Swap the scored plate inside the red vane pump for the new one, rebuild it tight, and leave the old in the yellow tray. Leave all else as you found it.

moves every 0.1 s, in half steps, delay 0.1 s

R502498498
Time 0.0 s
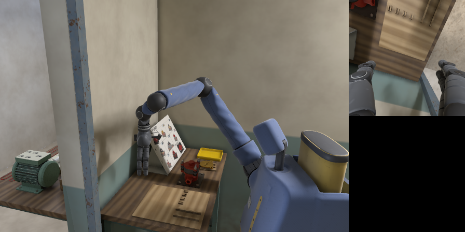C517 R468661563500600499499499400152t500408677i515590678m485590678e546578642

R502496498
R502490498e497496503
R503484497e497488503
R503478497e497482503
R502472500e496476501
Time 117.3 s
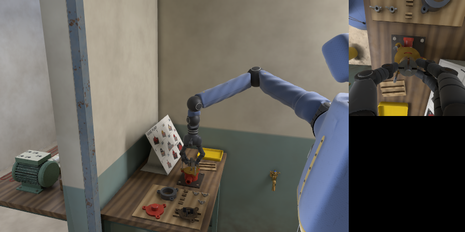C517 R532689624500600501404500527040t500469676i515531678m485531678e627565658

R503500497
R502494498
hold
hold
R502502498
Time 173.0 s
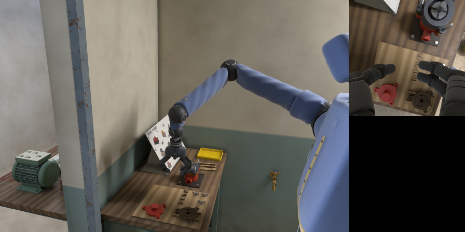C517 R506685581499599517598504481048t500464663i515534661m485534661e581553627

R474514456492560510500t500498498
R476514454491560508500
R476514454491560508500t500498499i500501500
R476514454491560508500e479538490
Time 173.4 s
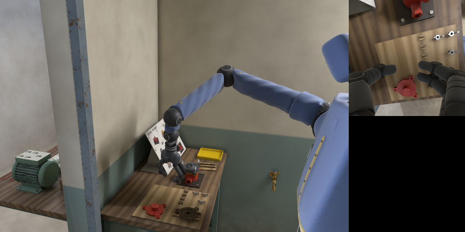C517 R500689571499599511578507438049t500464660i515535661m485535661e576561624

R474514454491562508500e479536488
R474514454491562506500e477518480
R476516454491562504500e477510476
R476514454491560504500e480520482
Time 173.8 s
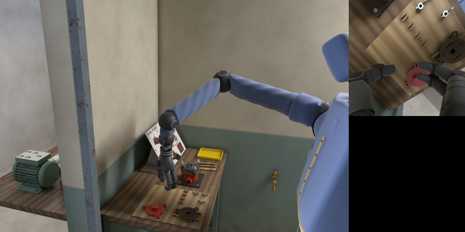C517 R493693562499600505540505408050t500463660i515535661m485535661e570565620

R476514456491560504500
R474514456490562502500
R474516456492560502500
R477514460492554502500
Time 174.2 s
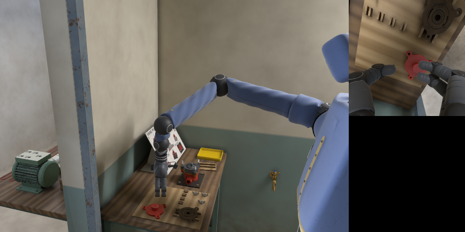C517 R487697552498600499493499400050t500463660i515535661m485535661e566574616

R482510463492548500500e487530488
R486506472494536499500e490520490
R492502481498522500500e492520493
R496500491498510500500e498512498
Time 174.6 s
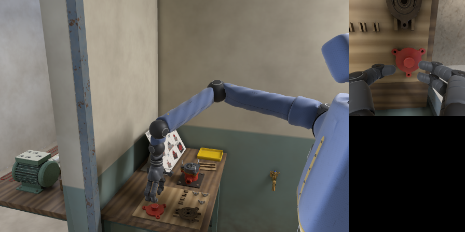C517 R483699545498600495462495408050t500463660i515535661m485535661e563578614

Re500510502
hold
hold
R501514496
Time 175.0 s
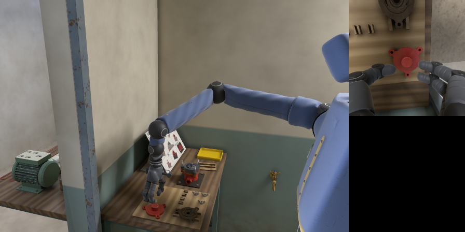C517 R483700545498600494459494409050t500463660i515535661m485535661e564579615

R499532496
R499548496
R500552498
R502542498
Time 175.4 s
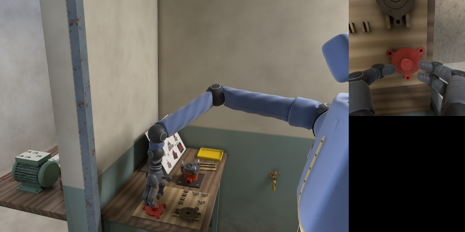C517 R483708544498600494459494409050t500463660i515535661m485535661e562586613

R502526498
R503510495
hold
R502498498
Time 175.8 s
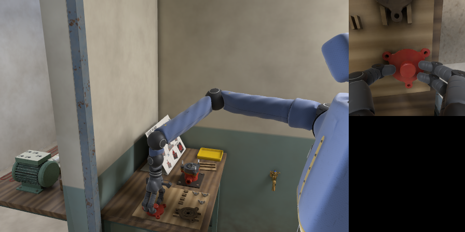C517 R483714544498600494459494409050t500463660i515535661m485535661e562588613

hold
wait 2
Rt500505499i500495499m500495499
hold
Rt500504499
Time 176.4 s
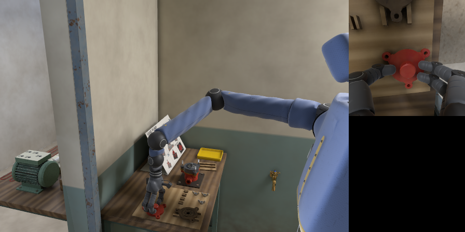C517 R483714545498600494459494409045t500466660i515533661m485533661e562588613

Rt500505499i500494499m500494499
Rt500506500
Rt500505500i500495500m500495500
Rt500503500i500495500m500495500
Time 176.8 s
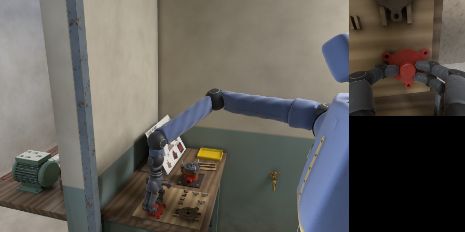C517 R483714545498600494459494409032t500472659i515527660m485527660e562588613

Rt500502500i500495500m500495500
Rt500498500i500499500m500499500
Rt500502498i500497499m500497499
Rt500507496i500494497m500494497
Rt500511494i500491495m500491495
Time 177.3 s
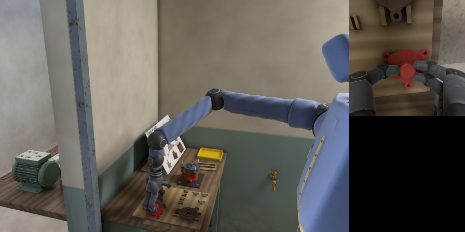C517 R483714544498600494459494409027t500474658i515524660m485524660e562588613

hold
Rt500510496i500489496m500490496
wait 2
R502486498e498488498
R502476498
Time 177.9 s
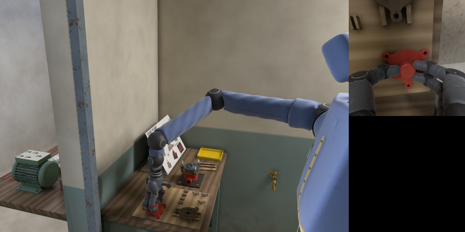C517 R483713545498600494459494409026t500475658i515523660m485523660e562587613

R502460498
R502452498
R500450498
R500464498
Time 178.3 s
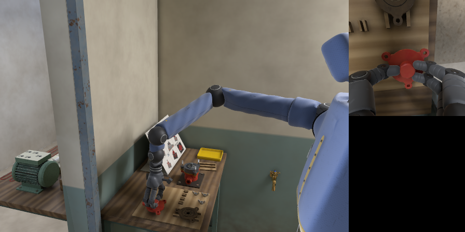C517 R483705545498600494459494409026t500475658i515523660m485523660e563582614

R500480498
hold
hold
hold
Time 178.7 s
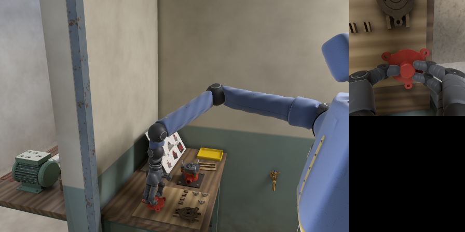C517 R482704545498600494459494409026t500475658i515523660m485523660e563582614

R510486508
R520480524
R533470548
R543460567e548476551
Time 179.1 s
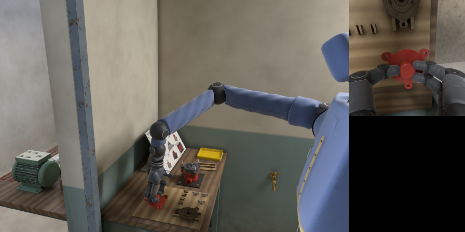C517 R487701551498600495459494409026t500475658i515523661m485523660e568580620

R553452585e565470566
R561448595e577472572
R562444601500500498500e582470570
R564446601e583472564
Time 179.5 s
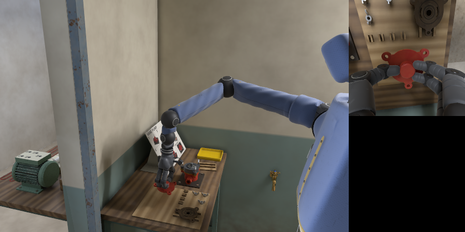C517 R499691571498600494460494409026t500475658i515523661m485523660e585572636

R564448601e587476561
R562452601e588482557
R565462605e589488553
R566470607e590492548
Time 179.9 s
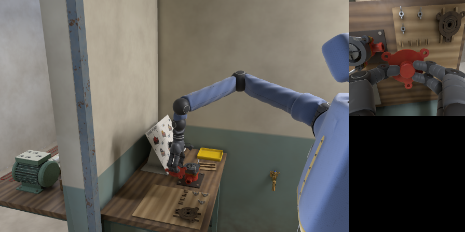C517 R514682594498600494460494409026t500474658i515523661m485523660e606568649

R568480606500500498500e591496544
R565486605e586496537
R561492593502500498500e571482526
R549496575502500498500e555480517
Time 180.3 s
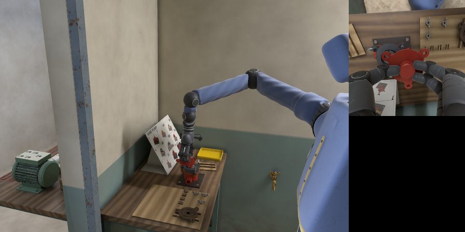C517 R528680617499600493460493409026t500474658i515523661m485523660e627565658

R530504545e531498510
R512512518e509508504
R503508503
hold
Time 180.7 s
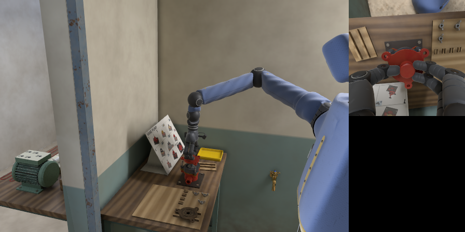C517 R532683624499600493460494409026t500474658i515522661m485523660e631565660

hold
hold
hold
R502500498
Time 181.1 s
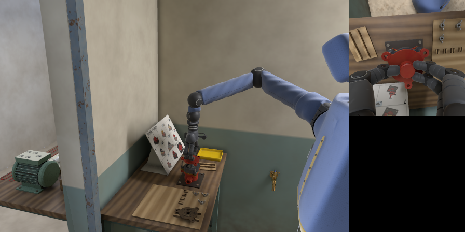C517 R532683624499600494460494409026t500474658i515522661m485523660e631565660

R502506498
R502508498
R502508498
hold
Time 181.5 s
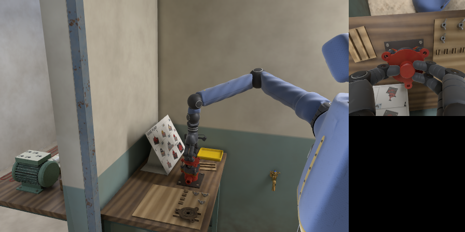C517 R532687624500600494460494409026t500474658i515522661m485523660e630567660

R501494496i500489494
hold
hold
R502506498
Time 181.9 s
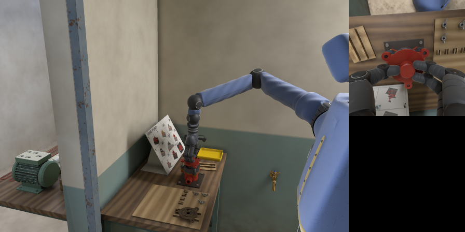C517 R532687624500600494460494409026t500474658i515522660m485523660e630567660

R502518498
R502520498
R502514498
R502504498
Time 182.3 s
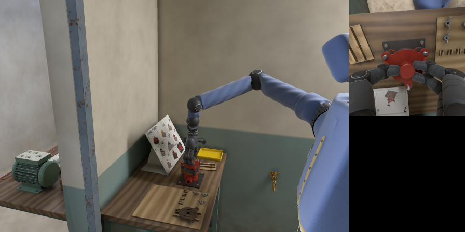C517 R532692624500600494460494409026t500474658i515522660m485523660e629569660

R502494498500500500500
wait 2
R502498498t500508497i500492496m500493498
Rt500503499i500497499m500498499
Rt500499500i500501500m500501500
Rt500498500i500502500m500502500
Rt500497500i500503500m500503500
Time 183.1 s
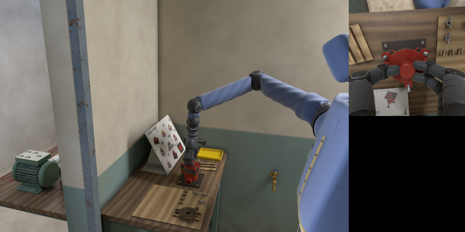C517 R532692624500600494460494409029t500473659i515524661m485524660e629570660

Rt500496500i500504500m500504500
Rt500492500i500509500m500508500
Rt500495500i500507500
hold
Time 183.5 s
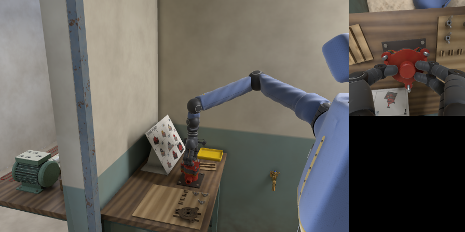C517 R532692624500600494460494409043t500466659i515531661m485531660e629570660

hold
hold
hold
R501480496t500506500i500494499m500495500
R501460496t500508500
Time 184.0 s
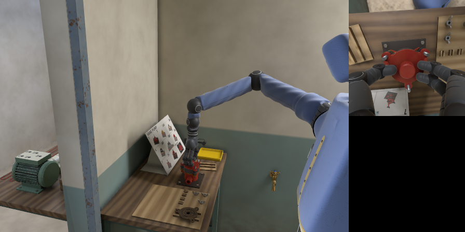C517 R532691624500600494460494409042t500467659i515532660m485532660e630569660

R503438487500498500500m500495500e505470497
R505432468t500501500i500499500m500499500
R507450427502494500500t500502499i500497499m500496499
R511482387502490500500t500500501i500497500m500497500
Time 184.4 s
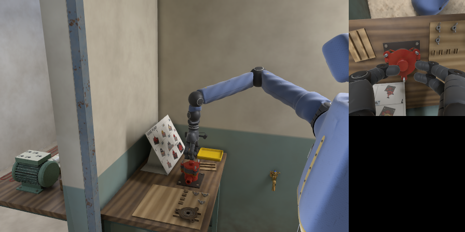C517 R533679616499600494462494408032t500473658i515527660m485527660e630563659

R513510377502488502500t500502499i500496499m500496499e453498481
R512532383500488502500t500509496i500492497m500492497
R512560401500490500500t500502499i500499500m500498500
R509586418498494500500t500498501i500502501m500502501
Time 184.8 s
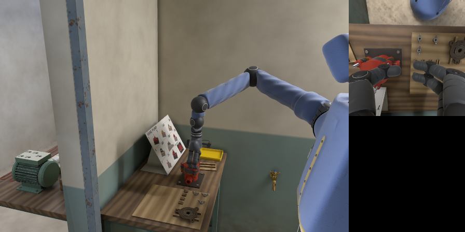C517 R535687591499600496470496405020t500479656i515521658m485521658e618565655

R507596437498496500500i500504502e452552486
R507588456498496502500e465548489
R505566474
R504542489
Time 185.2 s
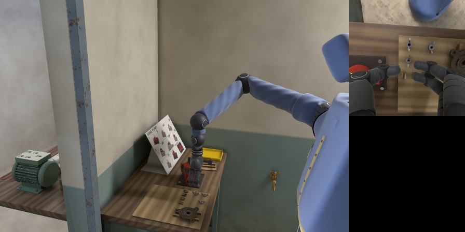C517 R536706581499600495472495404028t500474658i515524660m485524660e609575652

R501520496
hold
hold
hold
R503506497500504500500
